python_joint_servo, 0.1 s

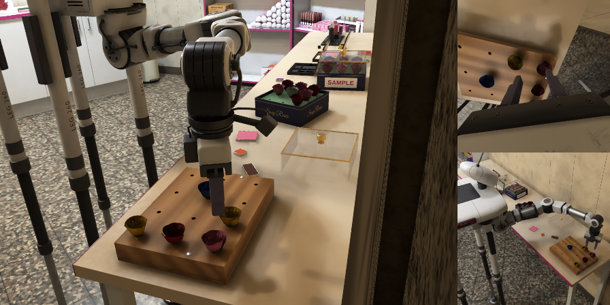R joints 7 101 92 64 79 93 77, 733 -407 127, -1 0 -100, 53 -85 -1, 48. Torso joints 639. Base. Camera 1050 -928 510, -43 78 -44, 89 46 -6
arm.servo_j([0.123, 1.756, 1.601, 1.115, 1.378, 1.631, 1.338])
arm.gripper.move(0.048)
torso.move(0.639)
base.move(0.000, 0.000, 0.000)

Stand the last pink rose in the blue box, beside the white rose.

arm.servo_j([0.195, 1.732, 1.620, 1.024, 1.399, 1.613, 1.361])
